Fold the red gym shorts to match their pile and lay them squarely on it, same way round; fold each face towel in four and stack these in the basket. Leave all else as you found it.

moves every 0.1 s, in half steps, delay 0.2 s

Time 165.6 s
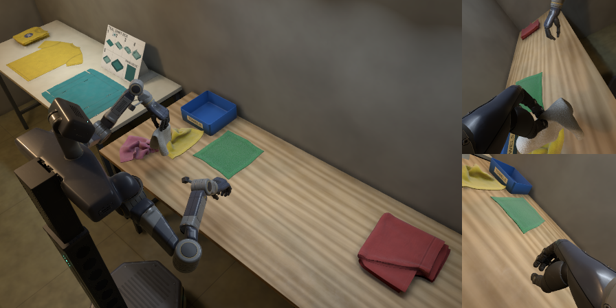C544 R469842540503600508545492589011t515534624i521559625m504559625r487560622l472562609e449796434 L397816628492600503407491534003t516468625i521449626m508450627r487452622l472451610e323811619

hold
B501501499
B506505492
B515511480
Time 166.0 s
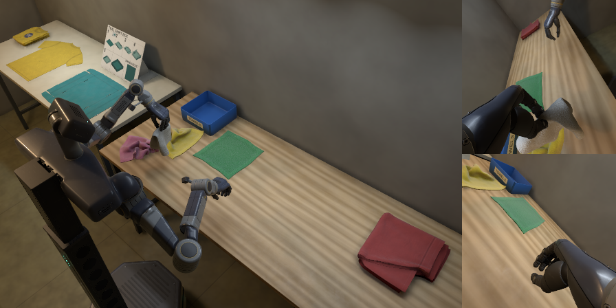C544 R469842540504600508546492589011t515534624i521559625m504559625r487560622l472562609e449796434 L398816628492600503407491535003t516468625i521449626m508450627r487452622l472451610e323811619

B525517467
L501504507 B534523456
B541528447
B546531440
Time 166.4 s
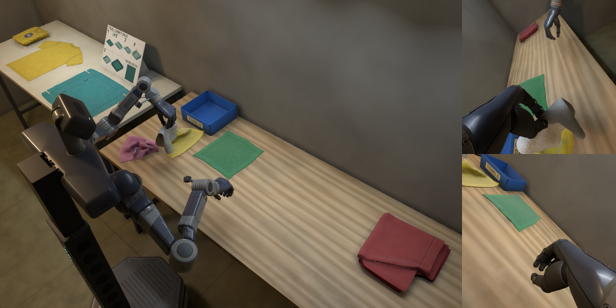C544 R474842540504600508554491584011t515534624i521559625m504559625r487560622l472562609e444796437 L411815634492600504410491543003t516468625i521449626m508450627r487452622l472451610e336811633

B550533435
B553534432
B553534431
B551533433
